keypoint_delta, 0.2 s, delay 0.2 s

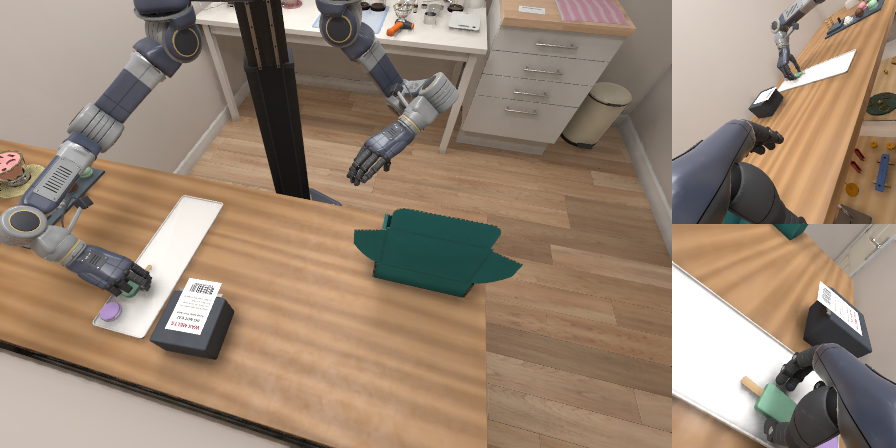R -496 690 339, 0 100 0, 97 0 -25, 40, tips 15 21 125, 23 75 126, 6 76 125, -10 41 66, -21 39 59. L 78 577 587, -23 96 -14, 82 27 51, 96, tips 15 12 123, 21 -106 124, 4 -106 125, -13 -107 122, -28 -104 102. Base. Camera 712, -1 81 59, 100 1 0

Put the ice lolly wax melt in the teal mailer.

R501506501495500501504500498t500498500i500500500m500499500r500500500l500500500 L500500500 B500500500
